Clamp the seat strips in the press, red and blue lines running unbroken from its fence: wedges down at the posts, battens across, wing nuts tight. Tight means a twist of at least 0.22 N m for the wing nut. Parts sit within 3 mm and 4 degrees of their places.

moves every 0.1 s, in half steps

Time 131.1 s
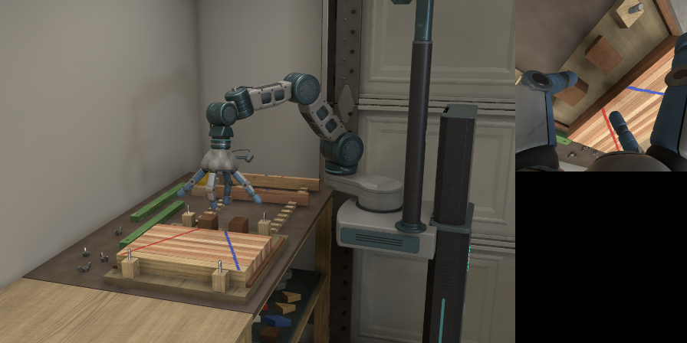C517 R471643645495598482469481407071t500440658i624500638m500530658r376500638e534566692

R534500602507498493500t500504499m500495498
R533504606507500493500t500516498i497500503m500484492r503500502
R533504606507500493500t500510500i501500500m500496500r501500500
R533502603507500493500t500512500m500499501r500500499
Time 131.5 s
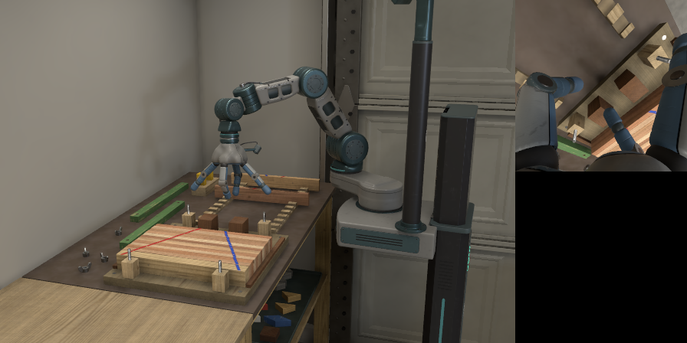C517 R478643667500599486469487406048t500452657i623500639m500519655r378500639e542562702

R533502603507500493500t500511501i501500499m500503504
R533502603507500493500t500512500e536496542
R533502603507500493500t500512500r499500500e533500540
R533502603509500494500t500512500
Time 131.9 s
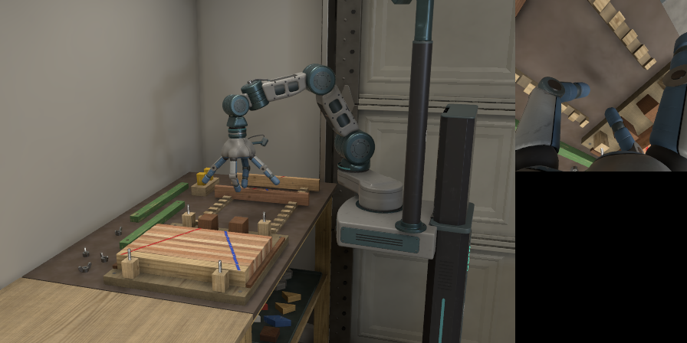C517 R485644686503599491469492405039t500464657i624500638m500522658r377500638e549561711

R531504602509500494500t500512500
R531504602507500493500t500508499m500497498
R533502603507500493500t500510495i496500503m500481491r503500503
R533502603507500493500t500504500i501500500m500501500r501500500
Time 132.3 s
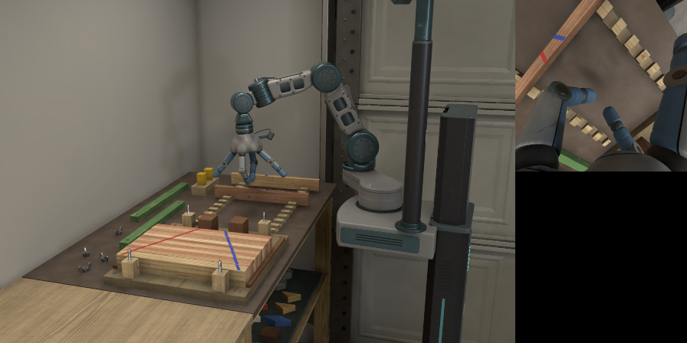C517 R493644711509600496469499405016t500478655i622500640m500513654r377500639e556560718

R533502603509500494500t500507497i499500501m500490495r501500501
R533504603509500494500t500514494i496500504m500483489r503500503
R531504602506500495500t500499501i501500500m500501501r499500499
R531502602506500495500t500495504i502500498m500512506
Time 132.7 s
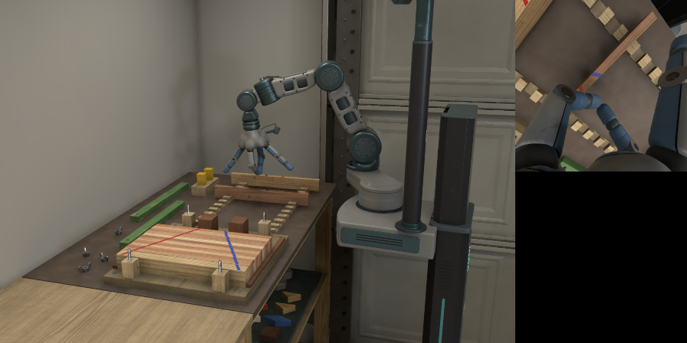C517 R500645733513599500469504405003t500485654i621500641m500507651r378500640e560560723

R532502605509500494500
R533502603509500494500
R531504602509498494500
R531504602509498494500
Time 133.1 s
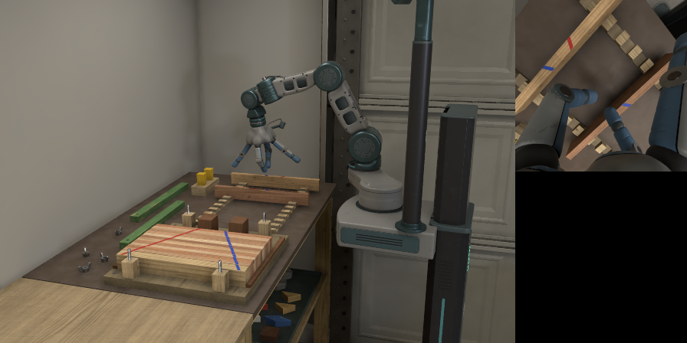C517 R507646755517598505470510405022t500479657i624500638m500520657r376500639e561560728

R531504602509500494500m500501500
R531502602509500494500
R528504593509500494500
R520502573508500496500
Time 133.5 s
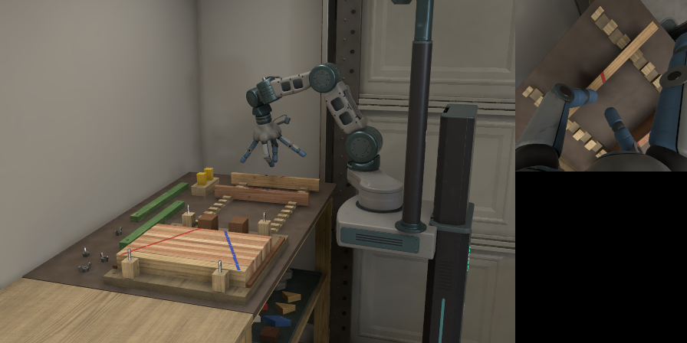C517 R514646775521597510471515406023t500479657i624500638m500521657r376500639e558562734

R512502545505500496500
R505500521
hold
hold
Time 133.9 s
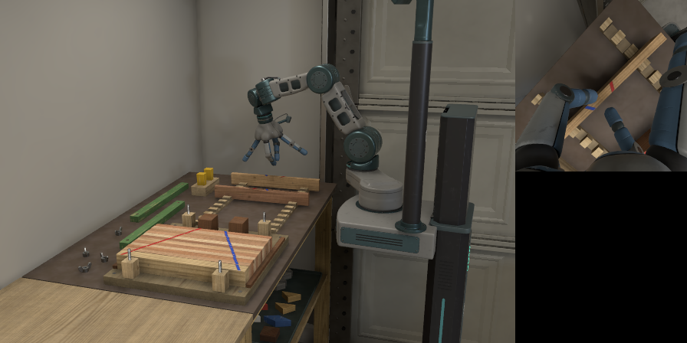C517 R515646780522597511471517406023t500479657i624500638m500521657r376500639e556563735

hold
hold
R498500499
R497500498e501508503
hold
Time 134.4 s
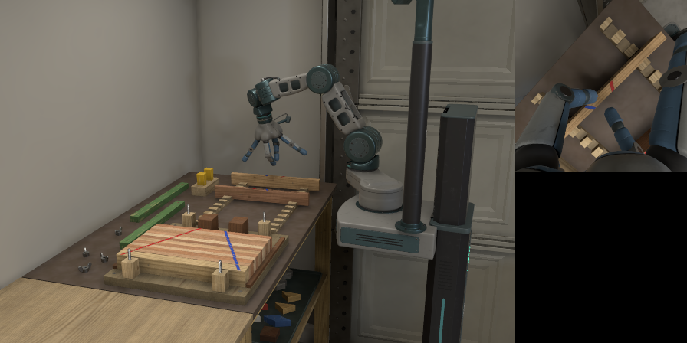C517 R515646779522597511471517406023t500479657i624500638m500521657r376500639e556564735

hold
hold
R501514503497500508500
R502528504492500519500
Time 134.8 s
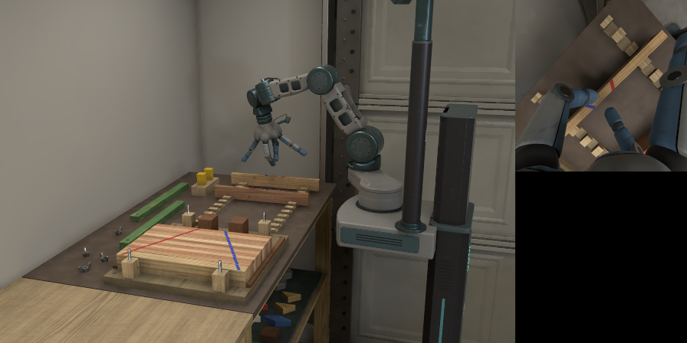C517 R514647779520597511471516406023t500479657i624500638m500521657r376500638e558564736

R507540505486500527500
R504548501484500530500
R499550497487500522500
R499546497491500513500
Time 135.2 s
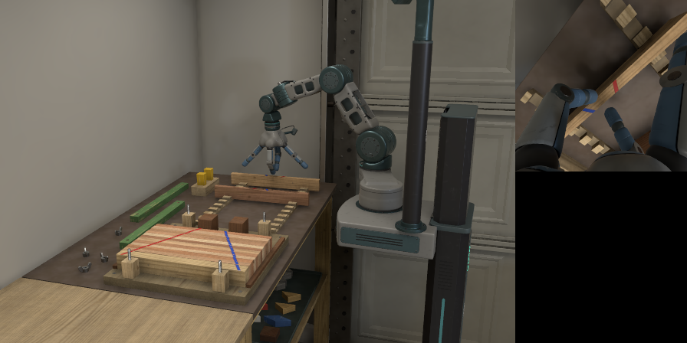C517 R515657780503600502469503405023t500479657i624500638m500521657r376500638e568565741

R500538500495500507500
R502530501t500505500m500495500
R503518499
Rt500505500m500495500
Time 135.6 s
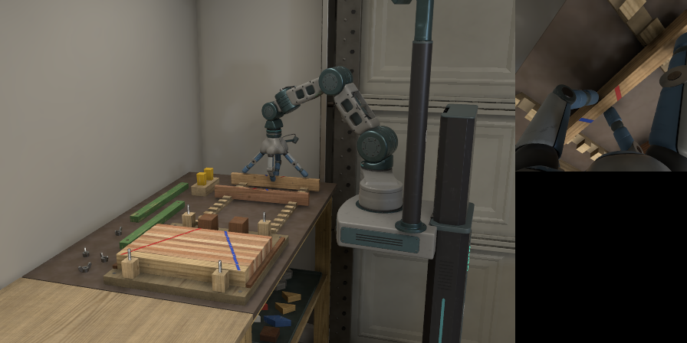C517 R515663780501600500469500405019t500481657i624500638m500519657r376500638e568566743

Rt500499500m500495500
Rt500509495i499500501m500486492r501500501
Rt500519488i496500504m500472481r504500504
R500496500t500527482i493500506m500463471r507500506
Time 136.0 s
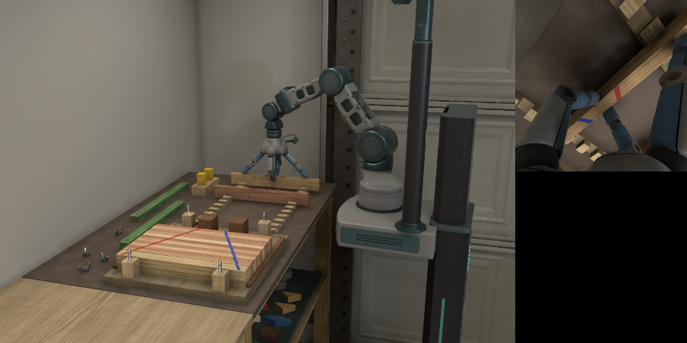C517 R515663779501600500469500405013t500483657i623500639m500515657r377500639e568566743

R500478500t500526483i493500506m500464473r507500506
R499456502t500525484i493500506r507500506
R499432502
R500414500i493500505r508500506
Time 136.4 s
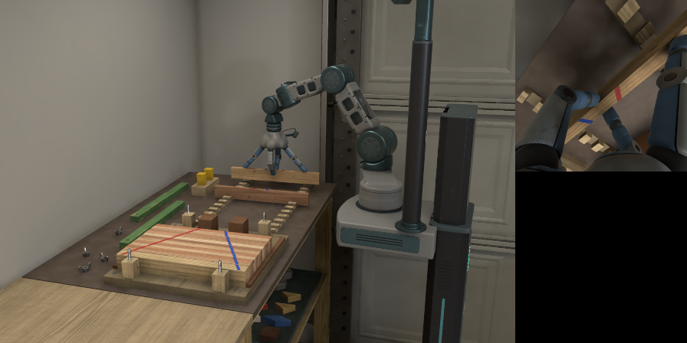C517 R515657780500600500469500405012t500484656i620500642m500515657r380500642e570564742

R497400493i492500506r508500506
R495400482500504500500
R486424456500526500500i493500505r507500505
R477452428500548500500
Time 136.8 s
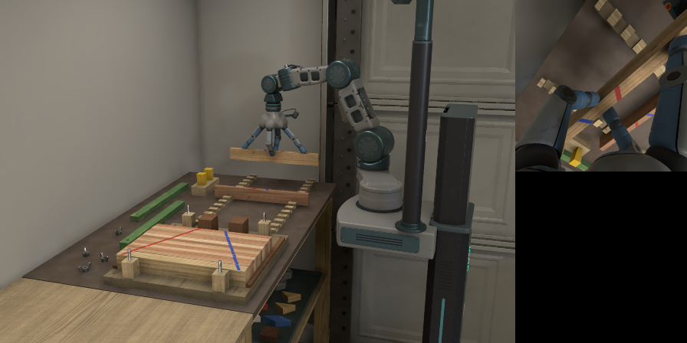C517 R513636775500600501462500408012t500484656i620500642m500515657r381500643e574559737

R469478408500560500500
R466490398500564500500
R467496397498566499500e493496471
R467498397498564499500
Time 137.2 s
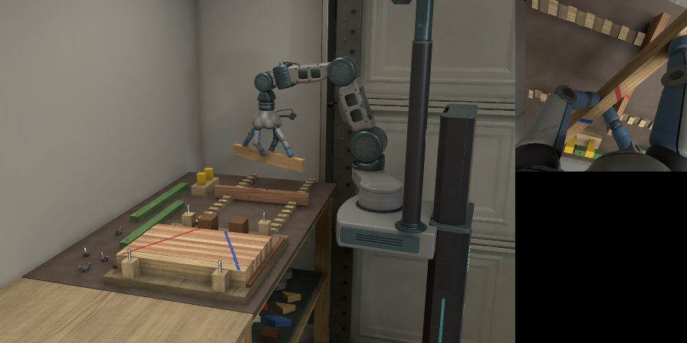C517 R507633758500600501429501430012t500484656i619500642m500515657r381500643e573556729

R468498399497564501500
R466498398499564502500
R467498397500564500500
R467498397498564499500
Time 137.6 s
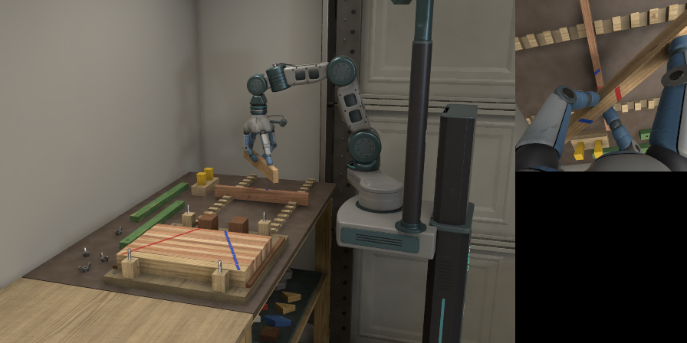C517 R499633733500600501403500476012t500484656i619500642m500515657r381500643e570555723

R466498398497564501500
R466498398499564502500
R467498397499564502500
R467498397499564502500
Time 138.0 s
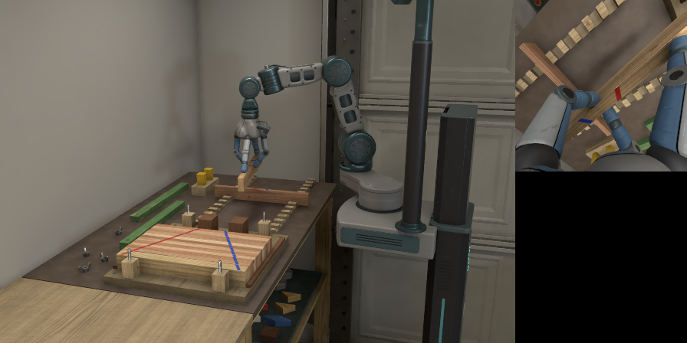C517 R492632712500600501403500523012t500484656i619500642m500515657r381500643e563555716

R468500399497564501500
R468500399496564502500
R467500397498564503500
R467500397498566503500e457512460
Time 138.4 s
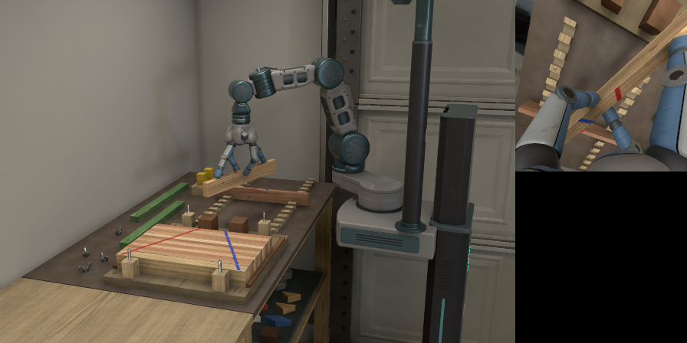C517 R485633690499600500424499565012t500484656i619500642m500515657r381500643e555556709

R466500398498566503500e454516458
R468500399498564503500
R469500398498564503500
R467502397498564503500
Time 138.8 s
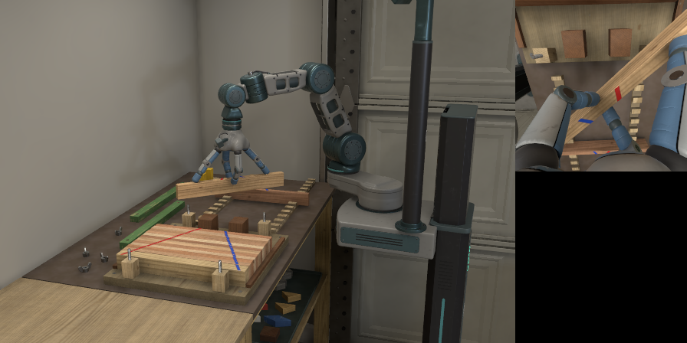C517 R478633668497600500463499593012t500484656i619500642m500515657r381500643e545559698

R466502398498564503500
R466502398498564503500
R468508399498566503500
R470518406499566504500t500524485m500464472
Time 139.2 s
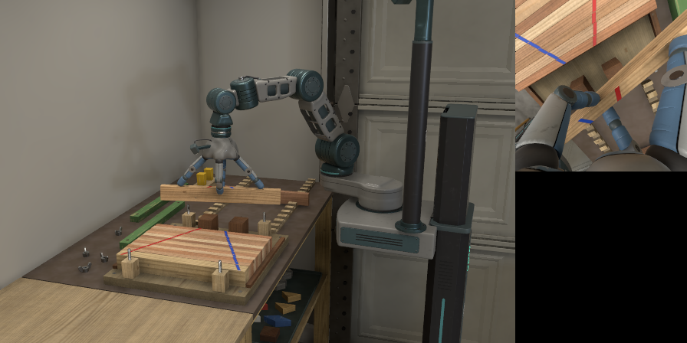C517 R471634647496600501510500600012t500484656i619500642m500515657r381500643e535563684

R479542432501546503500
R487566459499520502500
R495578487
R499574497499500502500e490524498
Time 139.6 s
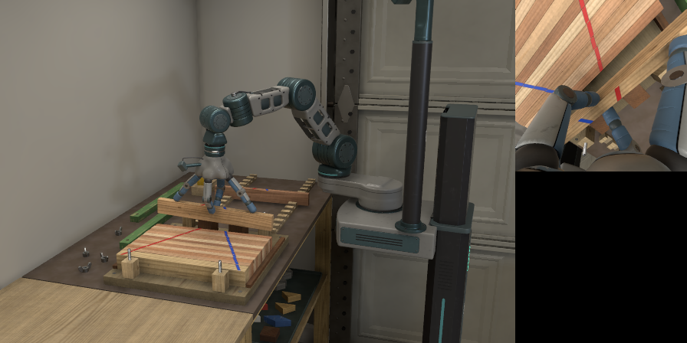C517 R467646636495600502531500595012t500484656i619500642m500515657r381500643e529568676

R502560501
R502544501
R504524501
R508512498498500499500
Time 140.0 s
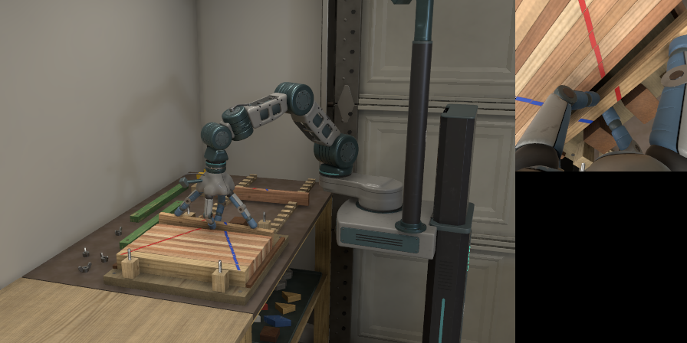C517 R468656636495600502531500595012t500484656i619500642m500515657r381500643e527571676

R506512499497500493500
R502518501497500491500
R496514502497500493500
hold
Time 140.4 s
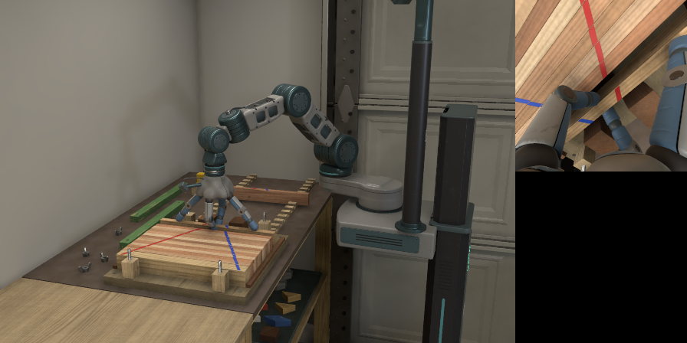C517 R468659636499600500531500595012t500485656i619500642m500515657r381500643e525573676

hold
hold
R500500500
hold
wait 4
